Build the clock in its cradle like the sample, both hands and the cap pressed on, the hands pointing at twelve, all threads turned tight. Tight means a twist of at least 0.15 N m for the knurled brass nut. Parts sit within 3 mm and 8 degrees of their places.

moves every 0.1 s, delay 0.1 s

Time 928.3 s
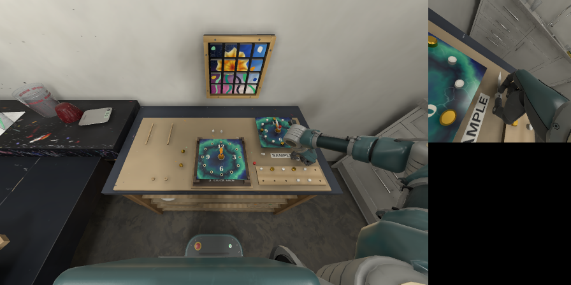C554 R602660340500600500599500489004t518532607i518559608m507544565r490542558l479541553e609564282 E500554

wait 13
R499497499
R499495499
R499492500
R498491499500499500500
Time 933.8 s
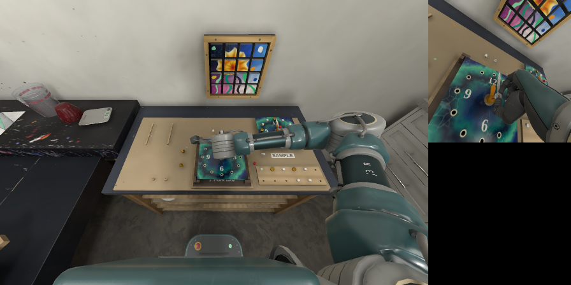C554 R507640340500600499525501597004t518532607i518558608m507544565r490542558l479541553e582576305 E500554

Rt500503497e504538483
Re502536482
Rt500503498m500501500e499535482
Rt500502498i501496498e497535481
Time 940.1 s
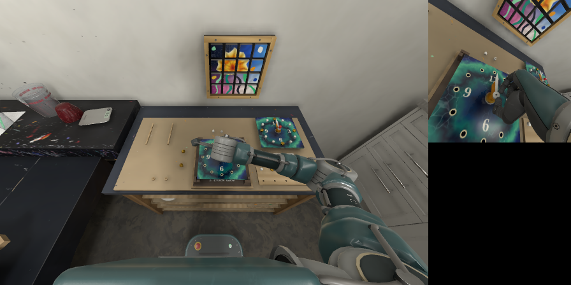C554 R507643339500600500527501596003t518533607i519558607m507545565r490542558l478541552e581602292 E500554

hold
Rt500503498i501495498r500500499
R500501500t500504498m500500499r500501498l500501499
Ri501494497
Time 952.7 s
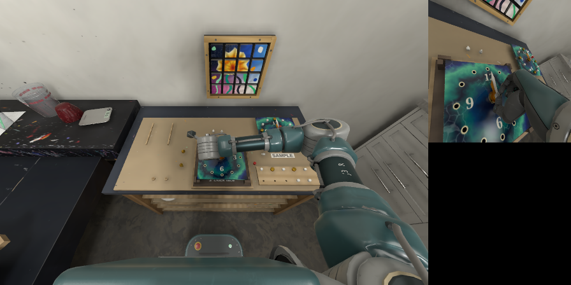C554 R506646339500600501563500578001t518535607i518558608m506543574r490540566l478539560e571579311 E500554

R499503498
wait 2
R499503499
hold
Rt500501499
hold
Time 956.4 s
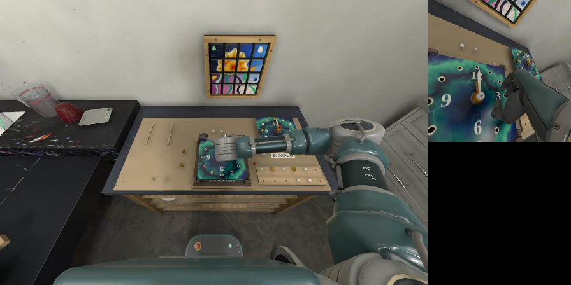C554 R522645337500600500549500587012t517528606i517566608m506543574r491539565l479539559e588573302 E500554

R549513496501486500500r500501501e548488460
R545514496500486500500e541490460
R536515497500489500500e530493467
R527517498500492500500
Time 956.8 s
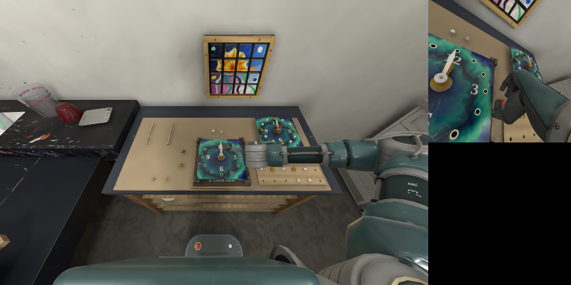C554 R540651337500600500532500595012t517528606i517566608m506543574r491540566l479539559e604569288 E500554

R518515498500494500500
R512510498500496499500
R506505499501498500500
hold
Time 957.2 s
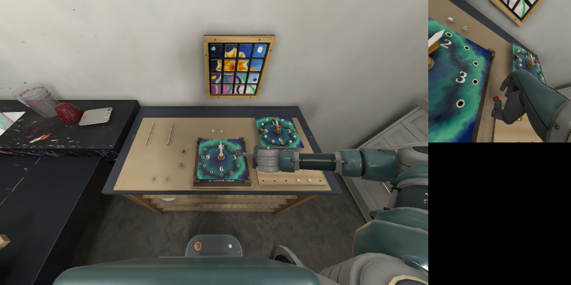C554 R546656336500600500526500597012t517528606i517566608m506543574r491540566l479539559e608569283 E500554

R500500499500500500500
hold
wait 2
R501504498500507500500t500501500i500499500
R504508498500513500500t501504499i501495498m500500499r499500499l500500499
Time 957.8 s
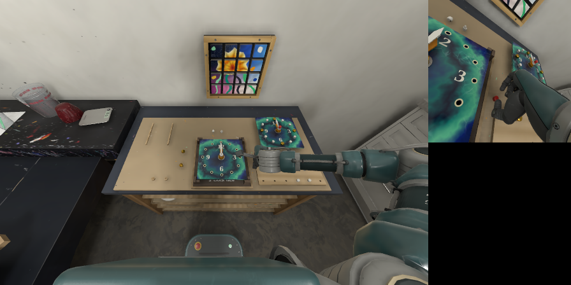C554 R546656336500600500526500597012t517528606i517566608m506543574r491540566l479539559e608569282 E500554

R503507498500510500500t500501500i500499500m500500501r499500500l501500500
Rt501504499i501496499m500500499r500500499l500500499
Rt500500501i500500501m500500501r500500501l500500501
Rt500501500i500498500m500501500l500499500
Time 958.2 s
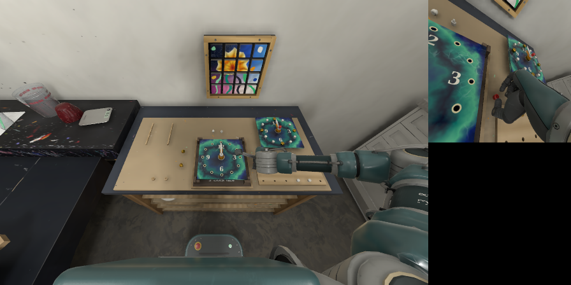C554 R548659336500600500537500593007t518531606i518563607m506543574r490540566l479539559e607571283 E500554

Rt500499501i500501501l500500501
Rt500499500i500501500
Rm500500501
R499501499
R499503499
R499505499
R499505499
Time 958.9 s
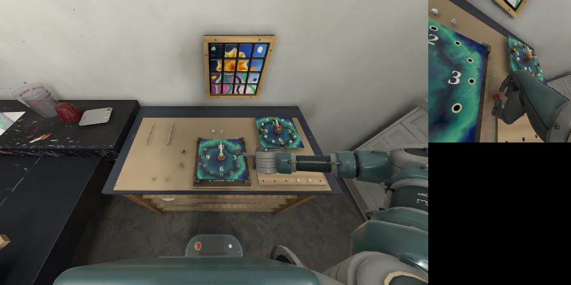C554 R548659336500600500537500593009t518530606i518564608m506544575r490540566l478539560e606572284 E500554

R499504499
R499503499
R499503499
hold
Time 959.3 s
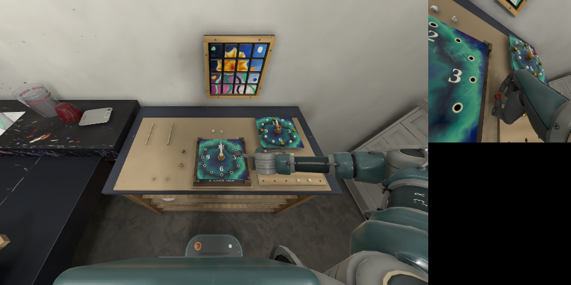C554 R548661336500600500537500593009t518530606i518564608m506544575r490540566l478539560e606573284 E500554

R500502499
hold
R499502499
hold
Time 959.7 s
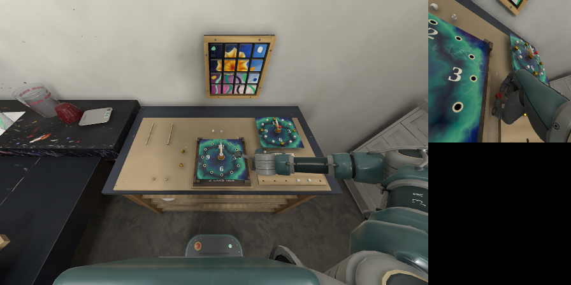C554 R548662336500600500537500593009t518530606i518564608m506544575r490540566l478539560e606573284 E500554

hold
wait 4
Rt500505500i500495500
hold
Ri500495500
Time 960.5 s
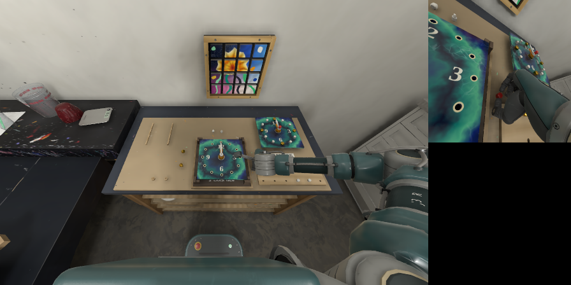C554 R548662336500600500537500593007t518531606i518563608m506544575r490540566l478539560e606573284 E500554

Ri501495500
Rt500499499i500498499m500500499l501500499
Rt501503497i501495496m500500497r500500497l501500497
Rt501508496i501493495
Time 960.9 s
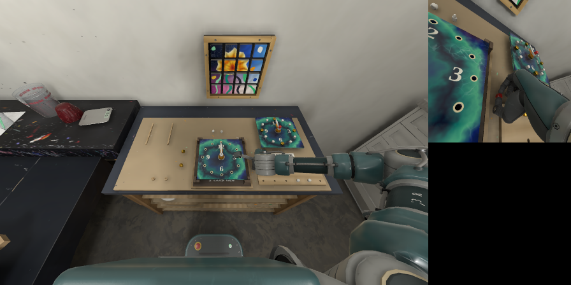C554 R548662336500600500537500593003t517533606i518558608m506544574r490540566l479539559e606573284 E500554

Rt501508496m500500497r500500497l501500497
Rt501510496i502491496m500500497r500500497l501500497
Rm500500497
Rt500509496m500500497r500500497l500500498
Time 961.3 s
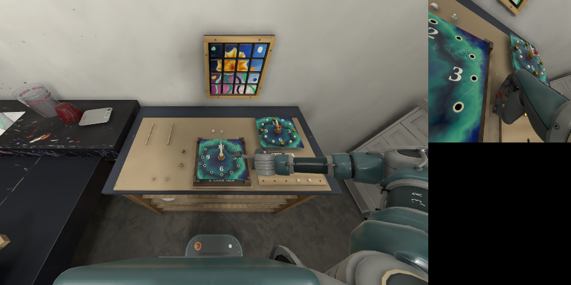C554 R548662336500600500537500593002t518534605i518558607m507544570r490540562l479539556e606573284 E500554

Ri501490495m500500497r500500497l500500498
hold
Rm500500497r500501498l500501498
hold
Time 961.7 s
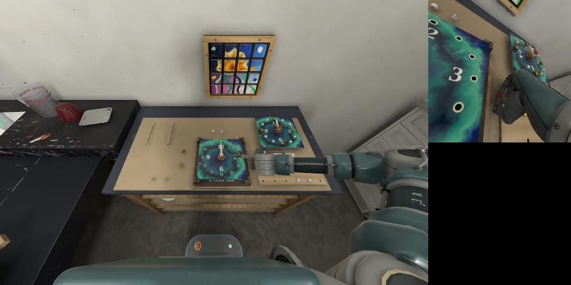C554 R548662336500600500537500593002t518534606i518558608m507544566r490540559l479539553e606573284 E500554

R500500499
R500498499m500501498r500501499l500501499
R499495499
R499491500
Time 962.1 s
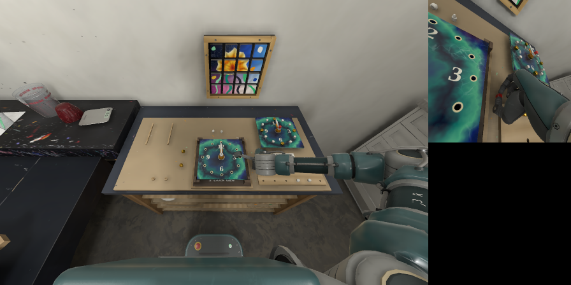C554 R548662336500600500537500593002t518534606i518558608m507544564r490541557l478541552e606573284 E500554

R496488500r499501499l500501499e500493502
R490485500
R482480500500499500500
R476474501500498499500
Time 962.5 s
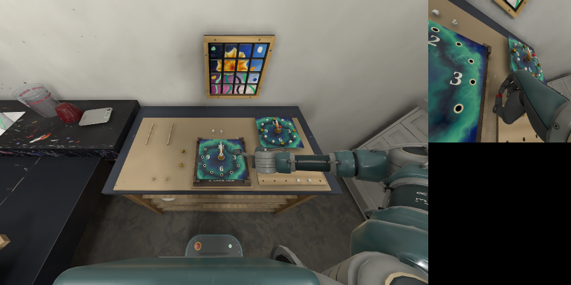C554 R546658336500600500537500593002t518534606i518558608m507545563r490542556l478542551e606571285 E500554

R465472502500497499500
R453475504500496500500e476497529
R446481504500495500500e468500534
R445485504500495500500e463501534
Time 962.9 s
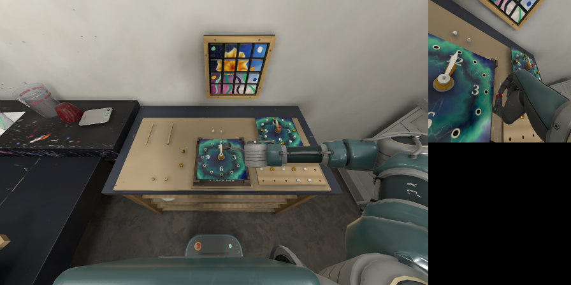C554 R533648337500600500533500594002t518534606i518558608m507545563r490542556l478542551e600570293 E500554

R450489503500496500500e465502529
R458490502500497500500e469501523
R468493501500497500500e477501516
R477495501
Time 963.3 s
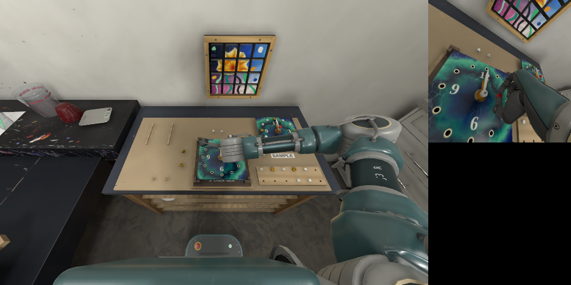C554 R513643338501600500528500596002t518534606i518558608m507545563r490542556l478542551e586570305 E500554

R486497501
R493499500
R498500499
hold
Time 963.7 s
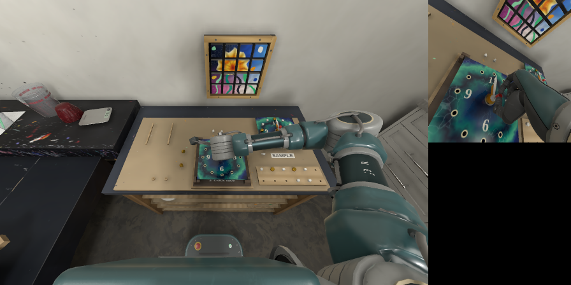C554 R507641339500600500526500597002t518534606i518558608m507545563r490542556l478542551e580570308 E500554

hold
hold
R499501500
R499503500
R499503500
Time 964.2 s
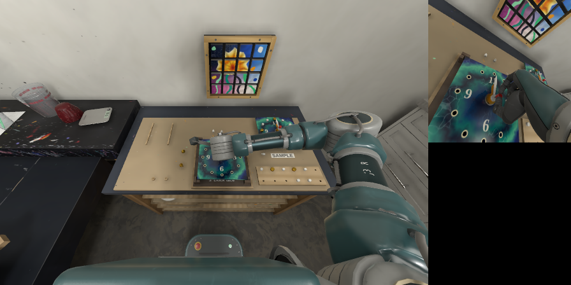C554 R507641339500600500526500597002t518534606i518558608m507545563r490542556l478542551e580571308 E500554

R499502499
R499503499
R499504499
R499504499
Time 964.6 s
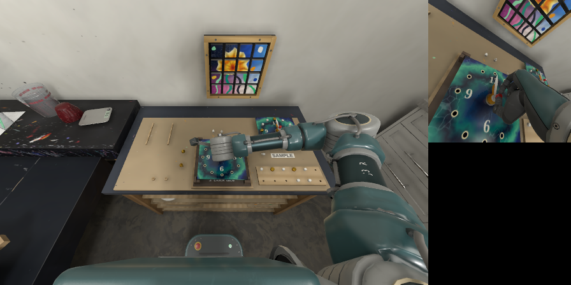C554 R506643340500600500526500597002t518534606i518558608m507545563r490542556l478542551e580571308 E500554

hold
R499504499
hold
hold
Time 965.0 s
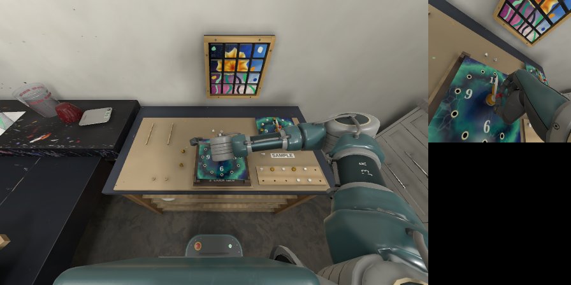C554 R506643340500600501526499597002t518534606i518558608m507545563r490542556l478542551e580572308 E500554

R499503499
R500502499
hold
R499502499
R498502499
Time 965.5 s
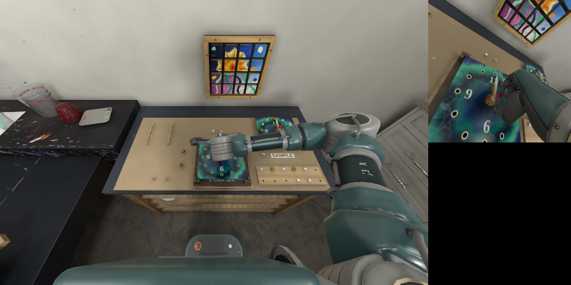C554 R507643340500600500526500597002t518534606i518558608m507545563r490542556l478542551e580572308 E500554

hold
R498502498
R498502497
R499502497
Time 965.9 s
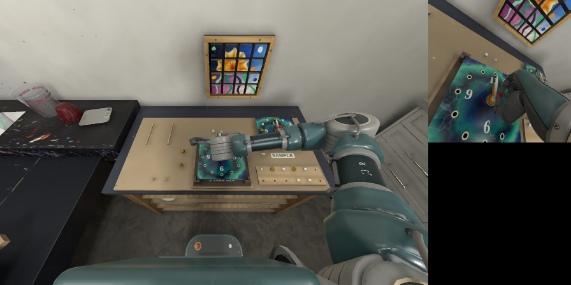C554 R506643340500600500526500597002t517534606i518558608m507545563r490542556l478542551e580572308 E500554

hold
R500502497
R501502498
hold
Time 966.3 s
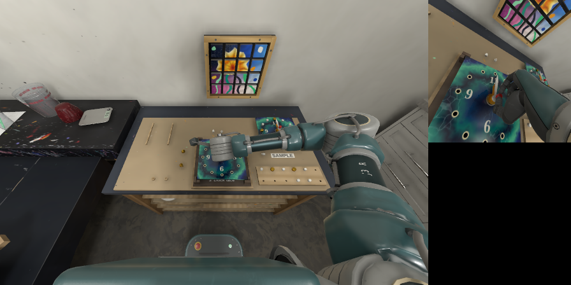C554 R506643340500600500526500597002t518534606i518558608m507545563r490542556l478542551e580572308 E500554

R500502499t501508497i502490494r500501499
hold
R499502500
R499502499
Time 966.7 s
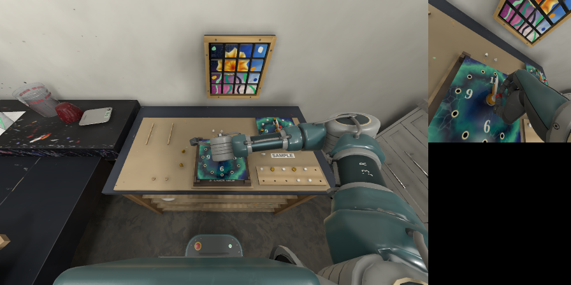C554 R506643340500600500526500597002t518534606i518558608m507545563r490543556l478542550e580572308 E500554

hold
hold
hold
hold
R499499498
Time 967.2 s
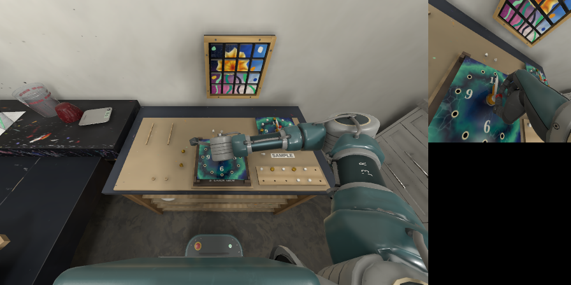C554 R506643340500600500526500597002t518534606i518558608m507545563r490543555l478542550e580572308 E500554

R500497498
R500496499
R499497499
hold
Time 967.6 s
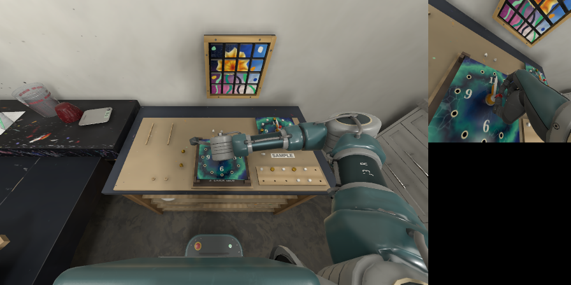C554 R507642339500600500526500597002t518534606i518557608m507545563r490543555l478542550e580571308 E500554

hold
R499500499
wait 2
R499501499
R499503500
R499504500
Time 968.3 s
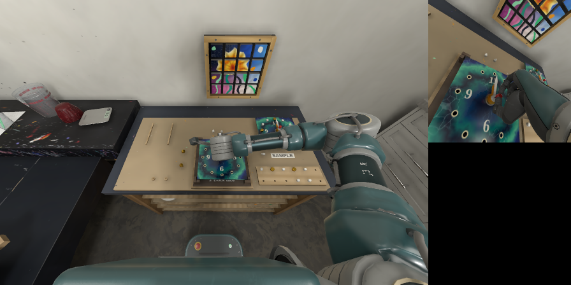C554 R506642339500600500526500597002t518534606i518557608m507545563r490543555l478542550e580572308 E500554

R499504499
R499505498
Re501500500
R500505499
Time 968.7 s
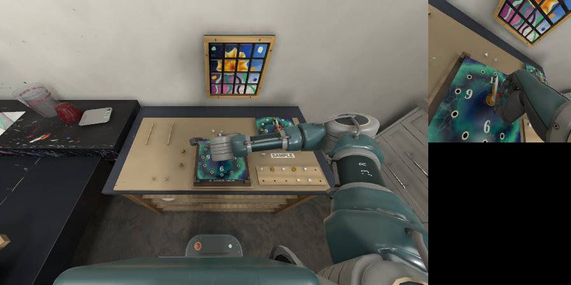C554 R506643340500600500526499597002t518534606i518558608m507545563r490543555l478542550e580572308 E500554

hold
hold
R500503499
R500502499
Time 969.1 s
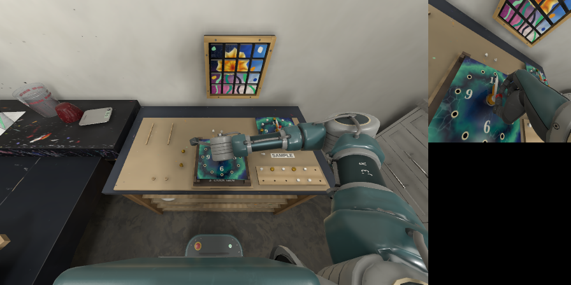C554 R506643340500600500526500597002t518534606i518558608m507545563r490543555l478542550e580572309 E500554

hold
hold
R499502499
R498502499
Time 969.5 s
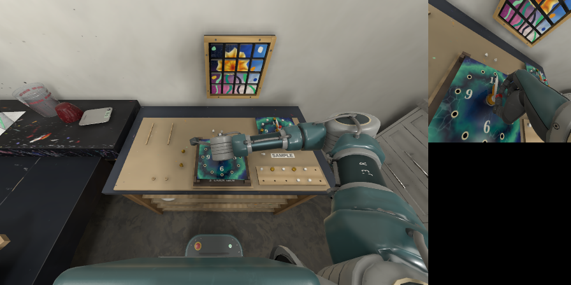C554 R506643340500600500526500597002t518534606i518558608m507545563r490543555l478542550e580572308 E500554

R498502498
hold
R499502497
R500502497
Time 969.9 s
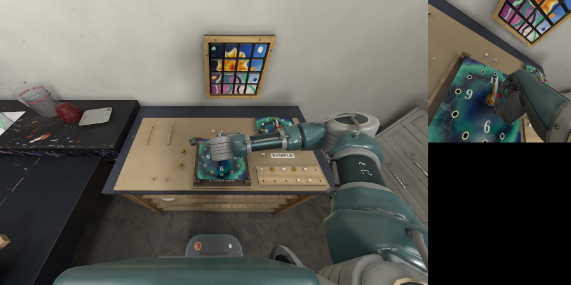C554 R506643340500600500526500597002t518534606i518558608m507545563r490543555l478542550e580572308 E500554

hold
R501502499
R501500500
hold
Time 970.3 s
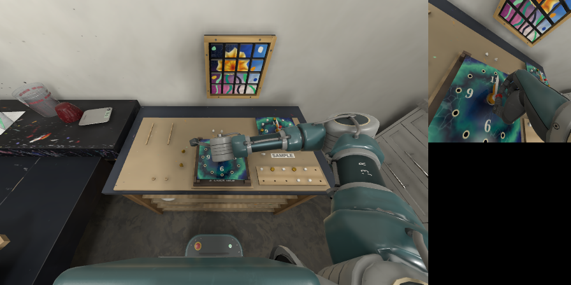C554 R506643339500600500526500597002t519534606i518557608m507545563r490543555l478542550e580572308 E500554

R500499501
R499500501
R499499500
hold
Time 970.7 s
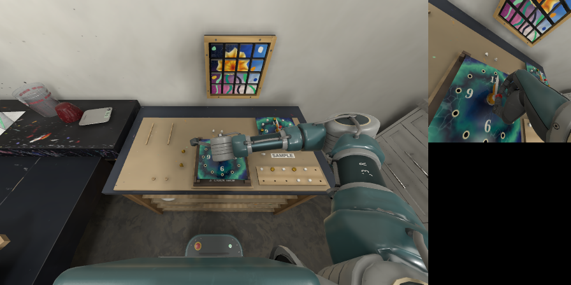C554 R507643340500600500526500597002t519534606i518557608m507545563r490543555l478542550e580572308 E500554

hold
R499500499
hold
hold
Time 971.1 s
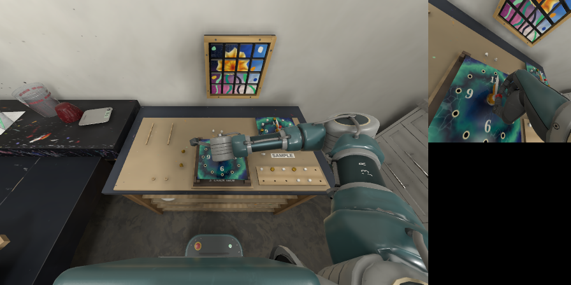C554 R506643340500600500526500597002t519534607i518557608m507545563r490543555l478542550e580572308 E500554

R499501499
R499503499
R499504499
R499503499
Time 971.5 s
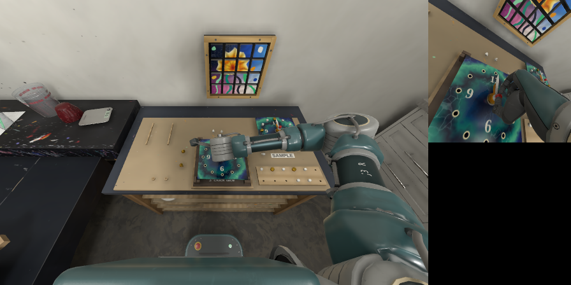C554 R506644340500600500526500597002t519534606i518557608m507545563r490543555l478542550e580572308 E500554

R499499499
hold
R499500499
hold
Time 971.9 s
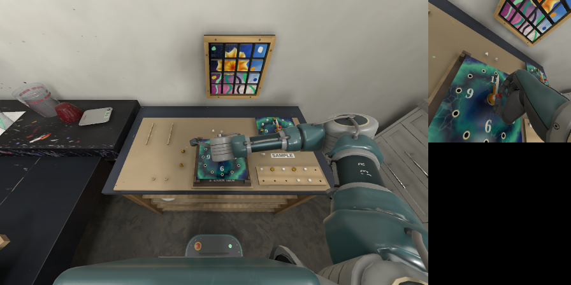C554 R506644340500600500526500597002t519534607i518557608m507545563r490543555l478542550e580572308 E500554

hold
hold
R499496499500499500500
R499493498
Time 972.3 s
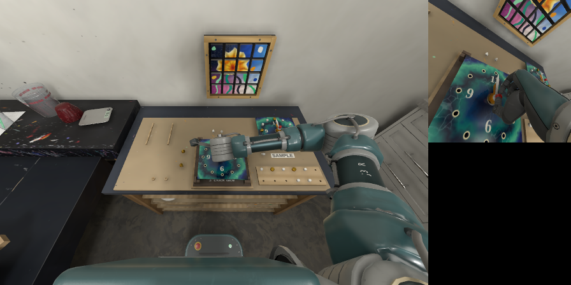C554 R506644340500600500526500597002t519534606i518557608m507545563r490543555l478542550e580572308 E500554

R499493499
hold
R499499499
hold
